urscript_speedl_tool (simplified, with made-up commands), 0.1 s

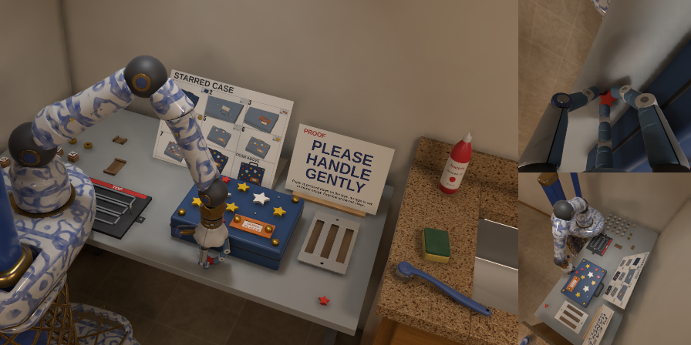R -31 1197 1073, 0 100 1, 35 0 94, 19, tips 0 -17 148, 16 9 148, -15 9 148. Base. Camera 1215, 6 63 77, 100 -9 0

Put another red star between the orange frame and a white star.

speedl(in_tool([-0.002, 0.004, -0.007, 0.00, 0.00, 0.00]), a=5)
rq_move(248)
set_thumb([0.000, 0.000, 0.000])
set_index([0.000, 0.000, 0.000])
set_middle([0.000, 0.000, 0.000])
set_base([0.000, 0.000, 0.00])
